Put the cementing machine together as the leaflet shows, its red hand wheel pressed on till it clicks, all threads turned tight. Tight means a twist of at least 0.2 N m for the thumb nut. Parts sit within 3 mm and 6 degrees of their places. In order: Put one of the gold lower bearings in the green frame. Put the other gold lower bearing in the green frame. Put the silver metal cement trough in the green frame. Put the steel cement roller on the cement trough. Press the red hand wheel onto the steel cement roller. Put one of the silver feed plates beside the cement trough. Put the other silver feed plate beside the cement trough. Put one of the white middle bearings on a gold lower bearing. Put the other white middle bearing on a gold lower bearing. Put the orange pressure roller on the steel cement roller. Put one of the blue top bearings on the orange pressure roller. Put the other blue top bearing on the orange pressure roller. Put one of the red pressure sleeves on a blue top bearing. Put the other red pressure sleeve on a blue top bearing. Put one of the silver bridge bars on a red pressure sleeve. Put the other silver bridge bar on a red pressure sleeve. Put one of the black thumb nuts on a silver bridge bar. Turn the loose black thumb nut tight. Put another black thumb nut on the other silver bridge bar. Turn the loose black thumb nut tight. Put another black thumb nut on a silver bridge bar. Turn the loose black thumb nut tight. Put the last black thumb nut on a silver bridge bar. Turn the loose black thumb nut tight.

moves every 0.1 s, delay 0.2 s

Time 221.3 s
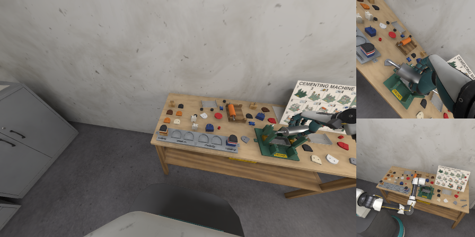C550 R638615330500600500488500599033t515523624i520571625m504571626r487571622l473567610e614593236

R531519528500520499500
R524526522500516499500
R517535515500512499500i499477492l500497499
R509545506
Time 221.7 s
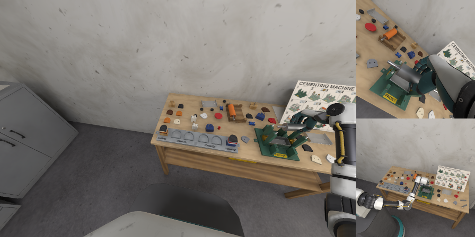C550 R649624340499600500513500599033t514523624i522570625m504571626r487572622l473567610e606599252

R503548502
R499545499
R498537499
R498526499t503542482i498478493l500499500
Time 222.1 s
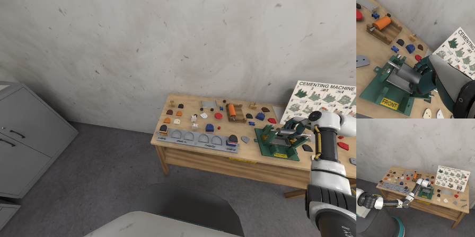C550 R652643342500600499518501598033t514522624i523570625m504571626r488571622l472566609e601603255

R498518499
R499507499
R499501499
hold
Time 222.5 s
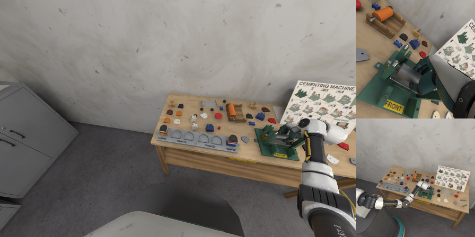C550 R652652342500600500518500598033t514523624i522570625m504571626r487571622l472566609e598605256

R498496499
hold
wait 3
R499497499500500501500
R498500500
